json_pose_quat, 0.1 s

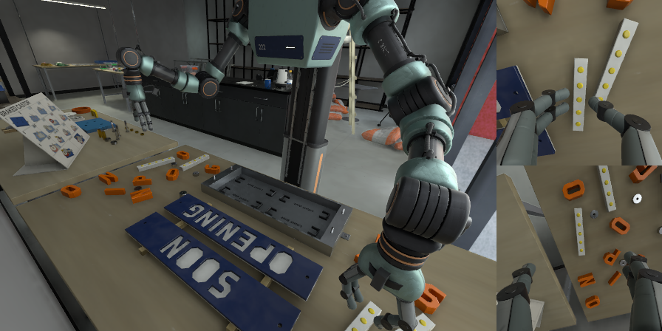R 528 -333 204, 0 0 -100, 0 100 0, 126, tips 0 -75 146, 12 74 147, -12 74 147. L 421 574 67, 0 -3 -100, 4 100 -3, 28, tips 0 22 144, 12 -22 145, -12 -23 145. Base. Camera 746 618 479, -56 -68 -46, -78 62 3
{"right": {"position": [0.528, -0.333, 0.204], "rotation": [0.001, 0.000, -1.000, 0.000], "gripper": 0.126, "thumb": [0.000, -0.075, 0.146], "index": [0.012, 0.074, 0.147], "middle": [-0.012, 0.074, 0.147]}, "left": {"position": [0.421, 0.574, 0.067], "rotation": [0.000, -0.020, -1.000, 0.015], "gripper": 0.028, "thumb": [0.000, 0.022, 0.144], "index": [0.012, -0.022, 0.145], "middle": [-0.012, -0.023, 0.145]}, "base": [0.000, 0.000, 0.000]}

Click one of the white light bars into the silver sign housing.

{"right": {"position": [0.528, -0.332, 0.204], "rotation": [0.001, 0.000, -1.000, -0.001]}, "left": {"position": [0.410, 0.574, 0.065], "rotation": [0.000, -0.019, -1.000, 0.017], "gripper": 0.033, "thumb": [0.000, 0.026, 0.145], "index": [0.012, -0.025, 0.147], "middle": [-0.012, -0.025, 0.146]}}
